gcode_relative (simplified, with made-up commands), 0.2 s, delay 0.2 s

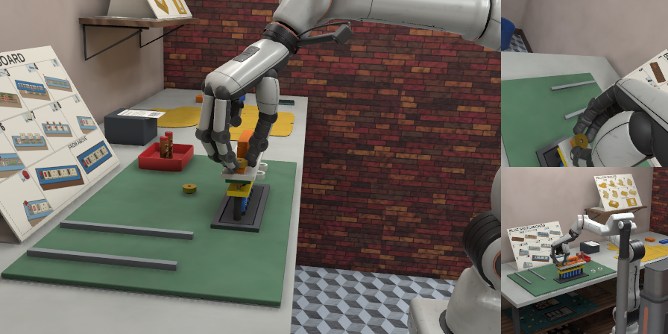R 541 99 129, -1 0 -100, 81 58 0, 16, tips 22 48 176, 34 86 177, 8 85 177, -14 57 90, -30 56 81. Base. Camera 439 895 368, 10 -95 -30, -99 -12 4

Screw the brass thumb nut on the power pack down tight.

G91 G1 X0.7 Y0.1 Z-0.6 A0.1 B-0.1 C-13.2 S1.1
M100 (thumb) -0.9 -1.2 0.9
M100 (ring) 0.1 1.1 -2.6
M100 (little) -0.7 1.1 -2.6
